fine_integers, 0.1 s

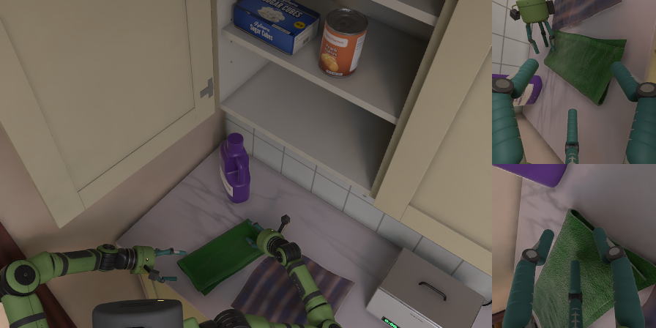R 465 -451 46, 80 15 -58, -12 -91 -41, 55. L 408 -156 140, -13 -85 -51, -82 38 -43, 92. Camera -307 -61 1534, 56 -25 -79, -39 -92 2
46534,-45106,4599,-25029,4239,-12326,5543,40753,-15628,14010,10088,-20980,10998,9246

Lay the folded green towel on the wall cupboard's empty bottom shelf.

46640,-44770,2800,-24995,4152,-12255,5542,40749,-15618,14016,10086,-20975,11001,9246
